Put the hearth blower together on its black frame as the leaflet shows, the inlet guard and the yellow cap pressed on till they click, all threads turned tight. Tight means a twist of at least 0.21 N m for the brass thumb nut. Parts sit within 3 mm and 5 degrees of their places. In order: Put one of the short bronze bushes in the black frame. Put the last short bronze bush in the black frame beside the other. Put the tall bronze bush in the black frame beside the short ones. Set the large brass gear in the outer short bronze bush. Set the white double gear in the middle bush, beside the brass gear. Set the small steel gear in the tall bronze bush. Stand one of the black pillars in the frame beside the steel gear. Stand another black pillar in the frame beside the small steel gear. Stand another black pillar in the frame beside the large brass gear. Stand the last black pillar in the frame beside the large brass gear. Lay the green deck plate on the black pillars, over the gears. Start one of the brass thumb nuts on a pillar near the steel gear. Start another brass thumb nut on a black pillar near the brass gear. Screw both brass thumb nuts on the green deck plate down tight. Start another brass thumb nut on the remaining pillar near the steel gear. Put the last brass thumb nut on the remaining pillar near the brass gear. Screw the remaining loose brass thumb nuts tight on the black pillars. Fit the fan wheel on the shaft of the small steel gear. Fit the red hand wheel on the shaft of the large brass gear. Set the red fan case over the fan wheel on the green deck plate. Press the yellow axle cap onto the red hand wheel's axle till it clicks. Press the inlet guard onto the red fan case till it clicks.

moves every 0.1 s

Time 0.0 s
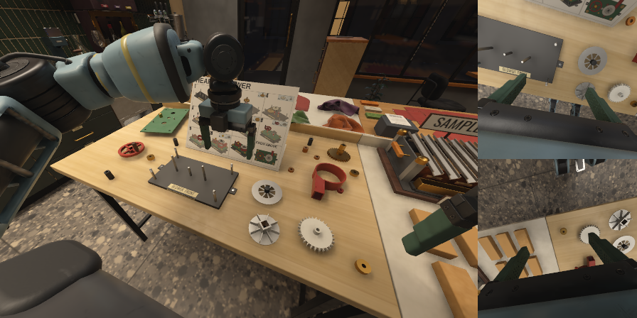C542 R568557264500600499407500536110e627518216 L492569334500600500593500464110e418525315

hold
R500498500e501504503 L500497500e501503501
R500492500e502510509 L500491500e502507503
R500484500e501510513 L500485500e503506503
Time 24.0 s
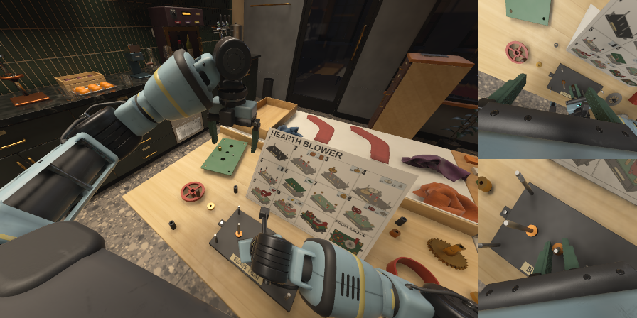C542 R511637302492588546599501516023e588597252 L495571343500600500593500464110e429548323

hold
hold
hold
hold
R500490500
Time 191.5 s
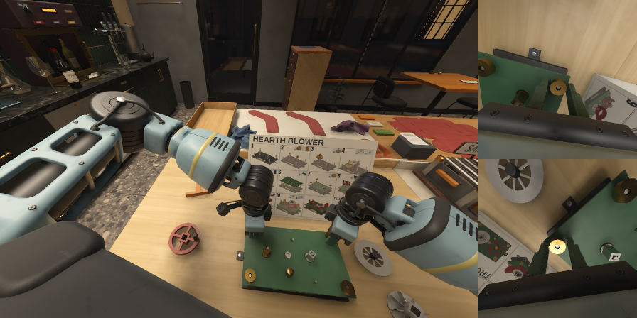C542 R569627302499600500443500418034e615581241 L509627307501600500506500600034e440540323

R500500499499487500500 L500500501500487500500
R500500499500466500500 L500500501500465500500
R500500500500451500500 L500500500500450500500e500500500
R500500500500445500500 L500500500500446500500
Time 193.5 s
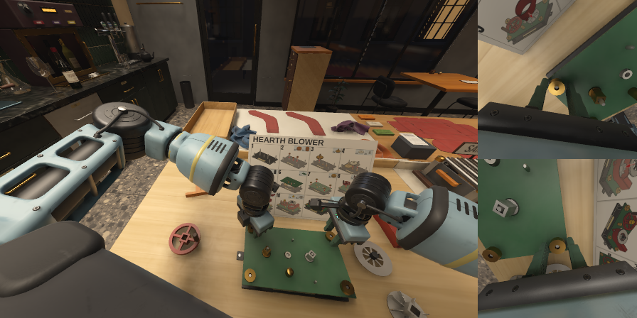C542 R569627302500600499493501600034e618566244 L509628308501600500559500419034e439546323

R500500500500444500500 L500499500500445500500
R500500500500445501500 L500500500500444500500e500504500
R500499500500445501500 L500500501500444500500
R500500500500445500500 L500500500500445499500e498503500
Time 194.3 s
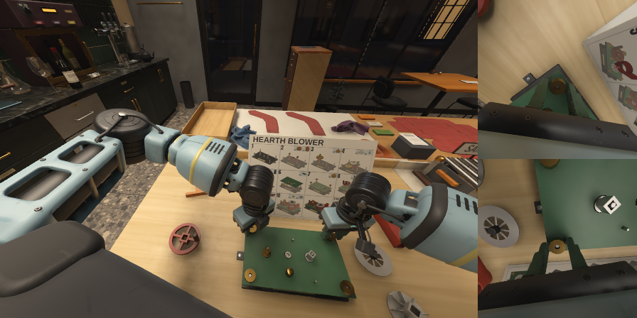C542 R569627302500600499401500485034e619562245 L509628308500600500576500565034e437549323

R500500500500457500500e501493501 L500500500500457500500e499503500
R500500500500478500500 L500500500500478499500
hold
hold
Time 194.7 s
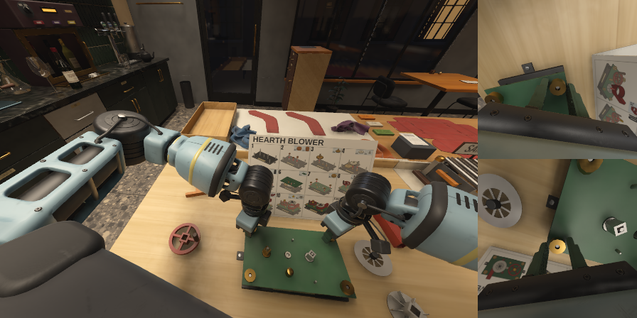C542 R569627302500600499410499457034e619560245 L509628308501600500554499584034e437550323

R500500500500501500483 L500500500500501500483
hold
hold
L500500499
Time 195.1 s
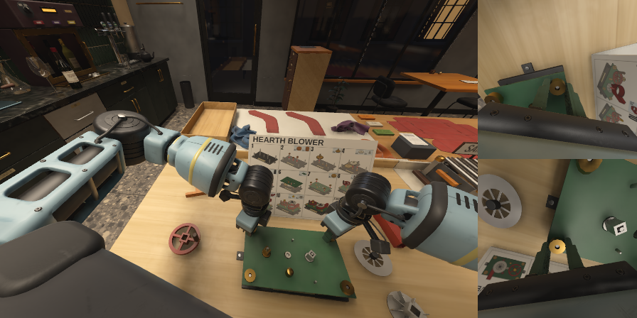C542 R569627302500600499409499458028e619560245 L509628308501600500555499584027e437550323

R500500500500512500500 L500500499500512501500
R500500500500532500500 L500500499500534501500
R500500500500547500500 L500500499500550501500e503495500
R500500500500552500500 L500500499500555500500
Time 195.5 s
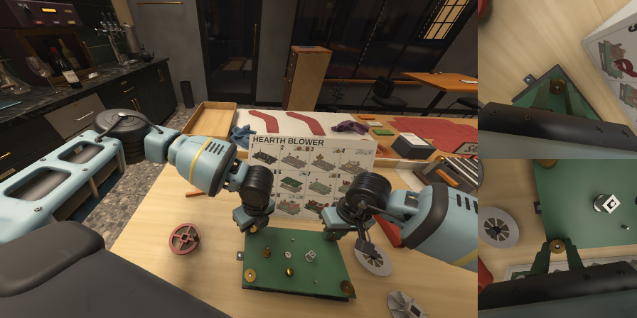C542 R569627302500600499400500507027e619561244 L509628308501600500590499544027e437549323

R500500500500553500500 L500500499500555501500e502494500
R500500500500553500500 L500500499500555501500
R500500500500553500500 L500500499500556501500e502495500
R500500500500552500500 L500500499500555501500
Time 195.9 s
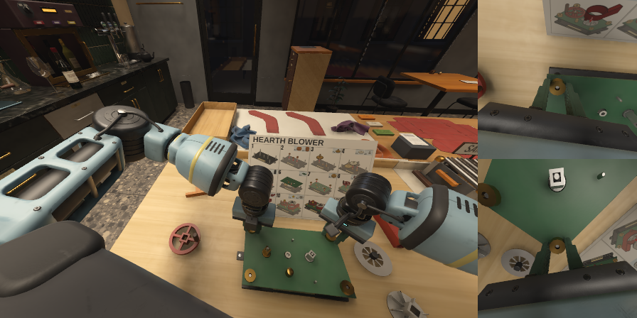C542 R569627302499600499434500575027e619564244 L509628308501600500594499465027e438547323

R500500500500553500500 L500500499500556501500e503495500
R500500500500553500500 L500500499500555501500
R500500500500553500500e499503500 L500500499500556501500
R500500500500553500500 L500500499500555501500
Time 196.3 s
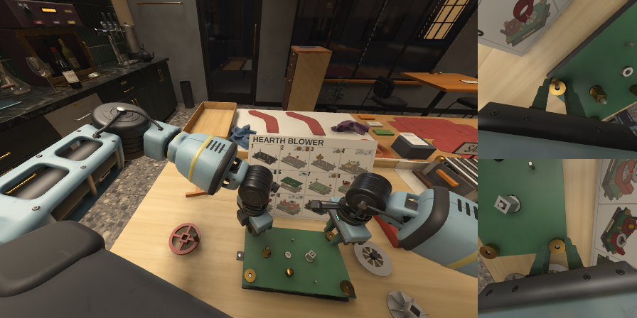C542 R569627302499600500507500600027e619566243 L509628308501600500538499407027e438546323

R500500500500553500500 L500500499501555501500e504494500
R500500500499553500500 L500499499501555501500
R500500500499553500500 L500499499501556501500
R500500500500553500500 L500499499501556501500e502496500
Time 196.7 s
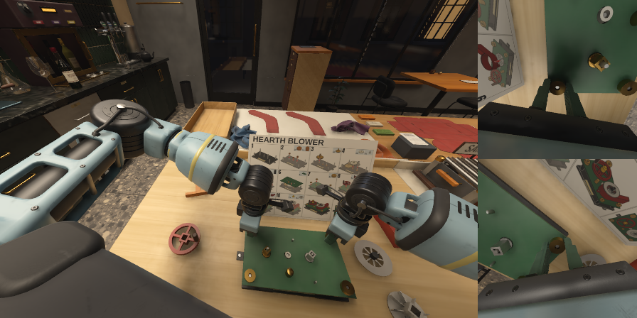C542 R569627302500600499575501566027e618568243 L509628308501600500458500409027e439544323

R500500500500553500500 L501499499500556501500
R500500500500553500500e499504499 L501499499500555500500e503495500
R500500500500553500500 L500499499500556500500
R500500500500552500500 L500499499500556500500
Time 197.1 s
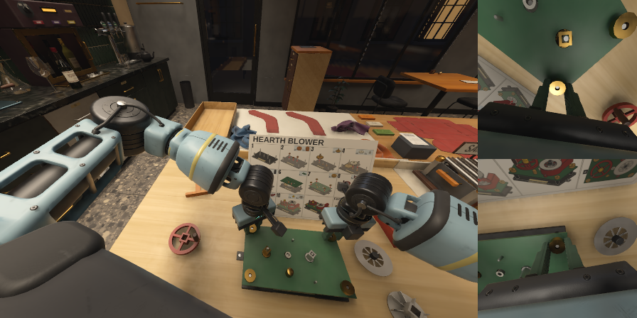C542 R569627302500600499600500493027e618571242 L509628308501600500405500469027e439543323

R500499500500553500500 L500499499500555500500e503497499
R500499500500553500500 L500499499500555500500
R500499500500553500500 L500499499500555500500
R500499500500553500500 L500499499501556500500e502497500
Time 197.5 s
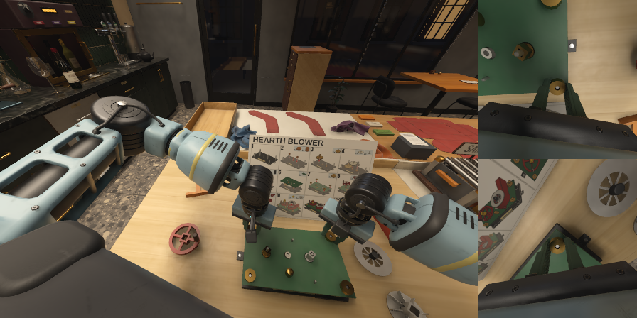C542 R569627302500600500566500425027e617574242 L509628308501600500412501548027e440542323

R500499500500553500500 L500499499501556501500
R500499500500553500500e498506500 L500499499500556501500e503496500
R500499500499553500500 L500499499500555501500
R500499500499554500500 L500499499500556500500e503497499
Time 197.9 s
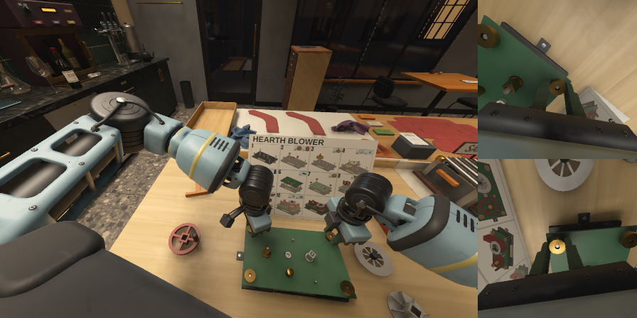C542 R569627302499600499504499400028e616577241 L509628308501600500466500594027e440541323

R500499500500542500500 L500499499500543500500
R500500500500522500500 L500499499500521500500
R500500500 L500499499500506500500
hold
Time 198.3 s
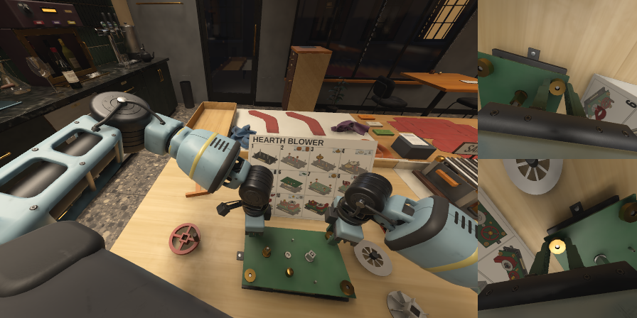C542 R569627302499600499466499406028e615579241 L509628308501600500505500600027e440540323

hold
L500499499500500500510
L500499499500500500507
hold
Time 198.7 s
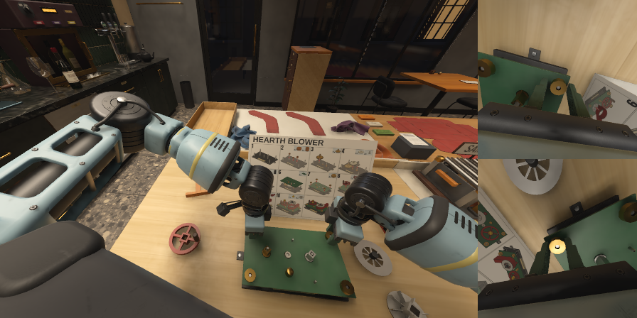C542 R569627302499600499466499406028e615579241 L509628308501600499506500600034e441540323

hold
L500500501500487500500
L500500501500466500500
L500500500500451500500e501501500
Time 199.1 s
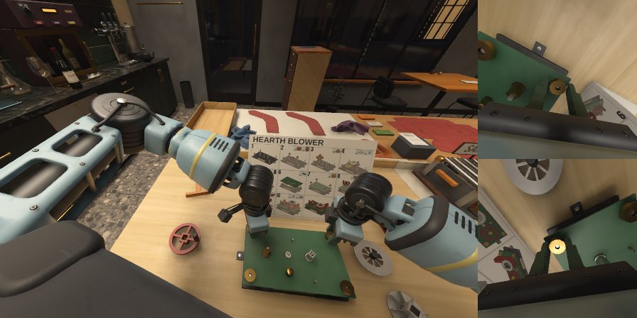C542 R569627302499600499466499406028e615579241 L509628308501600500473501596034e440541323

L500500500500445500500
L500500500500445500500
L500500500500445500500e500501500
L500500500500445500500
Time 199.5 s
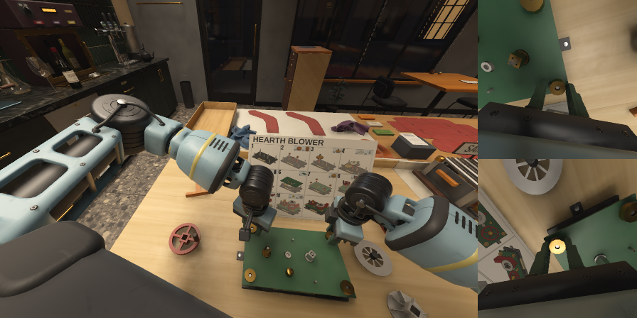C542 R569627302499600499466499406028e615579241 L509628308500600500416501555034e440542323

L500500500500446500500
L500501500500446500500e498502501
L500500500500445499500
L500499500500445500500e499500500
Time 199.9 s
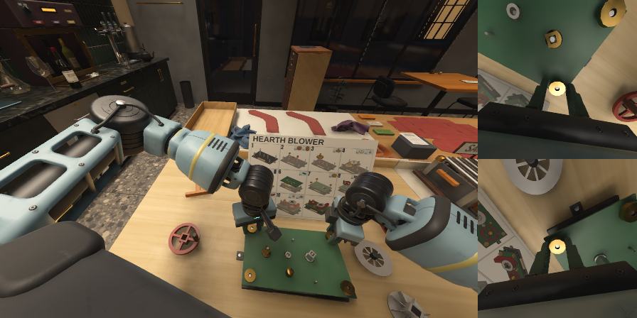C542 R569626302499600499466499406028e615579241 L509627307501600500405501468034e439542323

L500499500500445500500
L501500500500445500500
L500501500500445500500e500503500
L500500500500445500500
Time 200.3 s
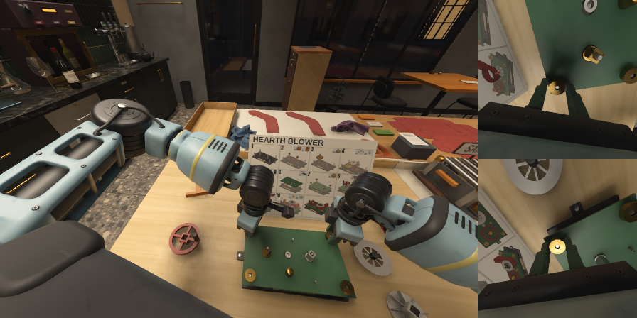C542 R569627302499600499466499406028e615579241 L509628308500600500459500409034e439544323

L500500500500446499500e499501500
L500501500500445499500
L500500500500445500500
L500500500500457500500e500502500
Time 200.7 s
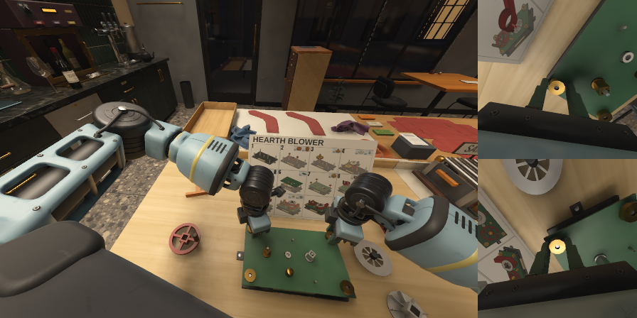C542 R569627302499600499466499406028e615579241 L509628308500600500536500407034e439545323

L500500500500478500500
hold
hold
L500500500500501500483
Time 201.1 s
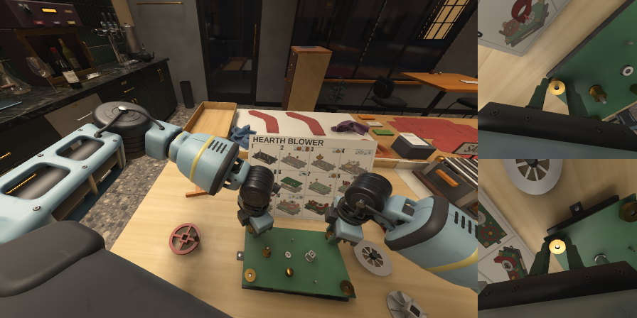C542 R569627302499600499466499406028e615579241 L509628308500600500546500411034e439545323

hold
hold
hold
L500500499500511500500
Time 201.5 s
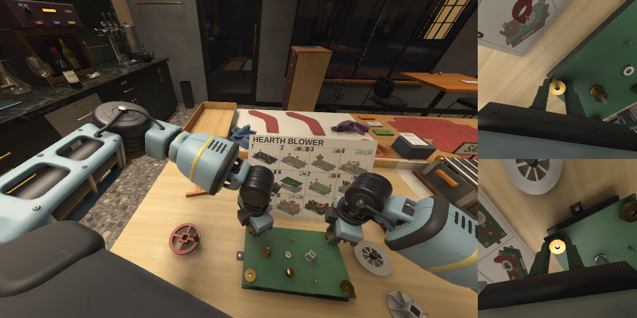C542 R569627302499600499466499406028e615579241 L509628308500600500545500411027e439545323

L500500499500531500500
L500500499500545500500e501497500
L500500499500550500500
L501500499500551500500
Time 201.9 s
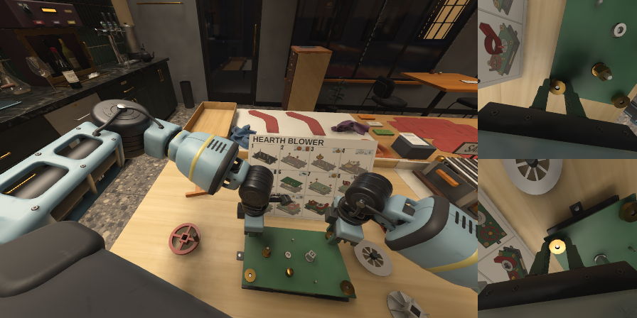C542 R569627302499600499466499406028e615579241 L509628308501600500481500402027e439544323

L500500499500551501500e502496500
L500500499500550501500
L500500499500551501500
L500499499500551500500e503496499
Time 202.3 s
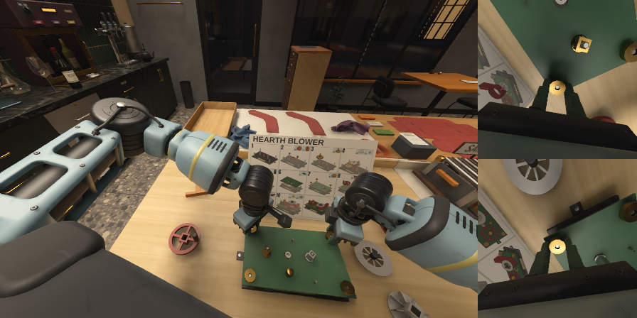C542 R569627302499600499466499406028e615579241 L509627308501600500420501440027e439543323

L500499499500551500500
L500499499500551501500
L500499499500551501500e502497500
L500499499500551501500
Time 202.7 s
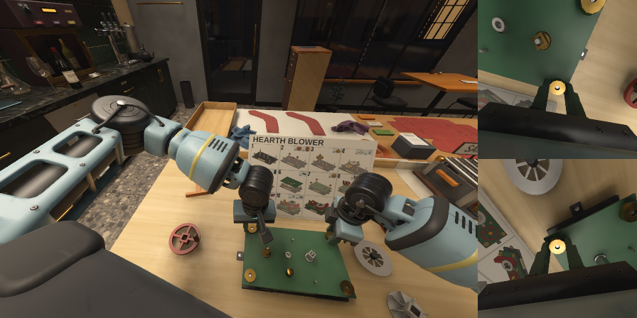C542 R569627302499600499466499406028e615579241 L509628308501600500401501511027e440542323

L500499499500550501500
L500499499500550501500e501497500
L500499499500551501500
L500499499500540501500
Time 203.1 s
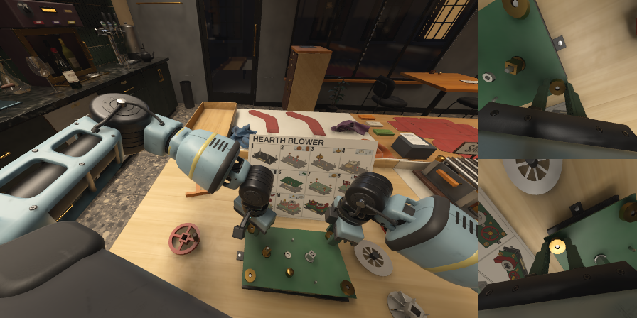C542 R569627302499600499466499406028e615579241 L509627308500600500432500573028e440541323

L501499500500521500500
hold
hold
R500500500500500500516 L501499500500500499516
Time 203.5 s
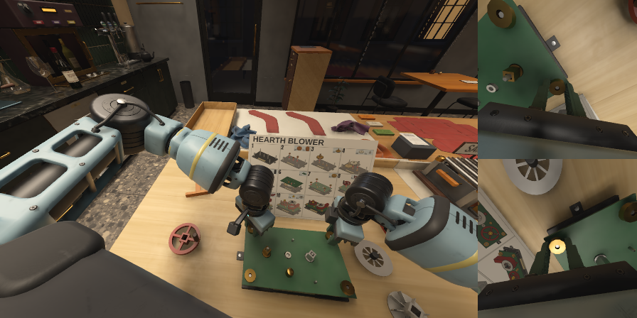C542 R569627302499600499466499406028e615579241 L509627308500600500440500580028e440541323

hold
L500500500500500500500
hold
hold
hold
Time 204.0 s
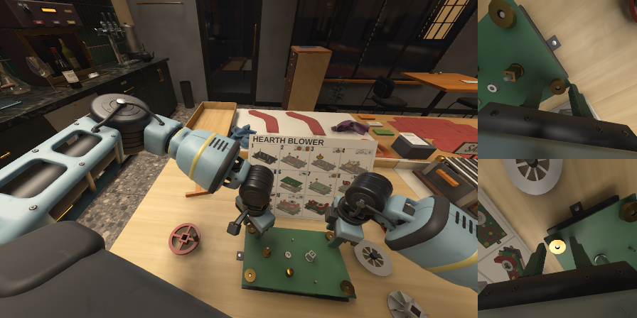C542 R569627302499600499466499406044e615579241 L509627308501600500440500580044e440541323

R501490498500499500500 L498490501e498491499
R503482496500497500500 L494480502500498500500e491484499
R510481489501492500500 L481472506500494500500e476481498
R518489480500486500500 L466473509500489500500e461482496
